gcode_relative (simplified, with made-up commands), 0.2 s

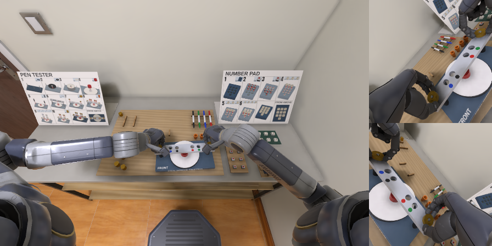R 423 -114 119, 0 0 -100, 92 38 0, 22, tips 15 28 124, 24 64 125, 6 65 125, -10 40 62, -21 39 56. L 409 114 119, 0 0 -100, -95 30 0, 21, tips 15 -28 124, 24 -64 125, 6 -64 125, -10 -40 62, -21 -39 56. Base. Head 0 52. Camera 108 0 673, 62 0 -79, 0 -100 0

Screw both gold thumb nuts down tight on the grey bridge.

T1 G91 G1 X0.6 Y1.3 Z-0.8 A-0.2 B0.3 C-5.5 S6.6
T1 M100 (thumb) -1.8 -8.7 5.0
T1 M100 (index) 0.3 4.4 1.9
T1 M100 (middle) 0.5 3.8 2.0
T1 M100 (ring) 0.1 -0.1 -1.0
T1 M100 (little) -0.6 0.3 -1.7
T2 G91 G1 X0.3 Y0.8 Z0.1 A0.0 B0.0 C-5.6 S6.0
T2 M100 (ring) 0.1 0.1 -1.7
T2 M100 (little) -0.5 0.0 -1.6
